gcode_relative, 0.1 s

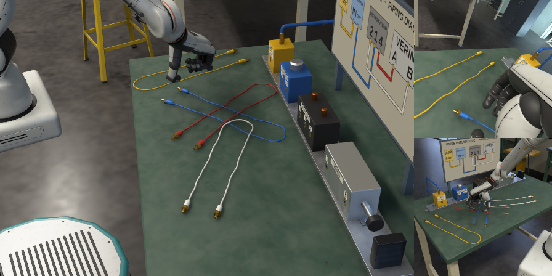R 582 -60 932, -8 16 -98, 92 39 -1, 26, tips 22 30 160, 24 93 157, 9 62 106, -14 57 93, -30 56 84. Base. Camera 31 -1468 1778, 32 75 -58, 91 -42 -4

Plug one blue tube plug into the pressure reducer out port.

G91 G1 X2.6 Y1.2 Z-8.9 A0.4 B0.4 C0.6 S13.7
M100 (thumb) 0.3 2.3 0.2
M100 (index) 0.7 -2.5 -0.4
